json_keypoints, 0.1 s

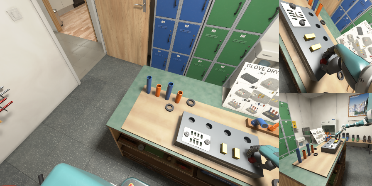R 430 -399 100, 1 -1 -100, 85 52 0, 17, tips 16 30 124, 24 63 125, 7 62 125, -10 42 56, -22 42 51. Base. Camera 121 23 732, 56 25 -79, 40 -92 0
{"arm": {"points": [429.4, -398.0, 220.2, 414.3, -408.6, 100.2, 446.3, -389.1, 100.2], "thumb": [15.6, 30.1, 123.7], "index": [24.1, 63.0, 125.2], "middle": [6.9, 62.1, 125.0], "ring": [-10.5, 42.1, 55.9], "little": [-22.1, 41.9, 50.8]}, "base": [0.0, 0.0, 0.000]}

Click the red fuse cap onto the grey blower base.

{"arm": {"points": [429.3, -397.8, 222.8, 420.6, -404.7, 102.8, 439.6, -393.0, 102.8], "thumb": [17.4, 50.5, 116.4], "index": [22.3, 52.7, 122.0], "middle": [6.0, 52.5, 121.0], "ring": [-10.7, 42.3, 55.7], "little": [-21.7, 41.9, 50.7]}, "base": [-0.1, 0.0, 0.000]}
